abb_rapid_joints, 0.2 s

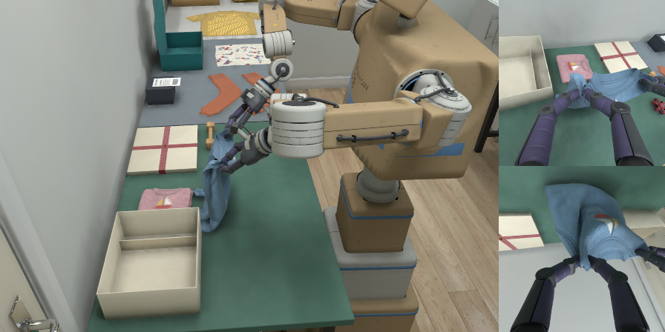R joints 97 26 -109 125 -49 -49 77, 447 -77 1014, 67 36 -65, -25 93 26, 1, tips 0 -7 147, 0 11 148. L joints 100 23 -112 124 -48 -48 -101, 450 74 1014, 67 -35 -66, -26 -94 24, 1, tips 0 10 147, 0 -8 148. Torso joints 556. Base. Camera 392 987 1694, -1 -80 -60, -100 2 -1
T_ROB_R: MoveAbsJ [96.8,25.6,-108.6,124.8,-49.3,-49.4,76.9], vmax, fine, tool0;
T_ROB_R: g_MoveTo 0.7;
T_ROB_R: Set_thumb [0.0,-6.8,146.8];
T_ROB_R: Set_index [0.0,10.5,148.0];
T_ROB_L: MoveAbsJ [100.2,22.8,-112.4,123.7,-47.8,-48.2,-100.8], vmax, fine, tool0;
T_ROB_L: g_MoveTo 1.1;
T_ROB_L: Set_thumb [0.0,9.9,147.2];
T_ROB_L: Set_index [0.0,-7.8,147.6];
Set_torso [556.0];
Set_base [0.0,0.0,0.0];

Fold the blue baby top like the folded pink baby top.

T_ROB_R: MoveAbsJ [95.4,25.3,-110.4,126.8,-48.8,-51.3,78.3], vmax, fine, tool0;
T_ROB_R: g_MoveTo 0.0;
T_ROB_R: Set_thumb [0.0,10.8,137.3];
T_ROB_R: Set_index [0.0,-16.9,134.1];
T_ROB_L: MoveAbsJ [98.4,22.2,-113.3,125.3,-48.4,-50.2,-99.0], vmax, fine, tool0;
T_ROB_L: g_MoveTo 0.0;
T_ROB_L: Set_thumb [0.0,-8.9,138.1];
T_ROB_L: Set_index [0.0,18.3,133.1];
Set_base [0.1,0.3,0.0];
